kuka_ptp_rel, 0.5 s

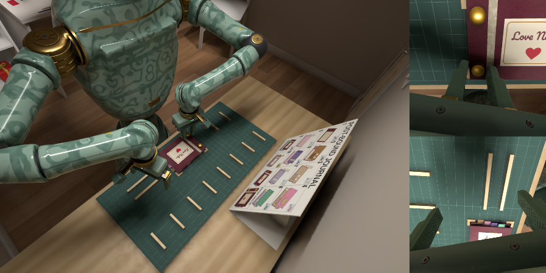R joints 87 57 -89 123 -131 103 107, 402 -232 124, 0 2 -100, -96 -28 -1, 110. L joints 89 13 -108 115 -133 91 65, 328 13 50, 1 1 -100, -24 -97 -1, 28. Torso joints 329. Base. Camera 693 -396 780, -34 49 -80, 74 66 9

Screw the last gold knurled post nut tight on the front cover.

R: GRIP(110.0)
L: PTP_REL {A1 -6.27, A2 1.42, A3 5.87, A4 -0.07, A5 -6.98, A6 8.41, A7 34.32}
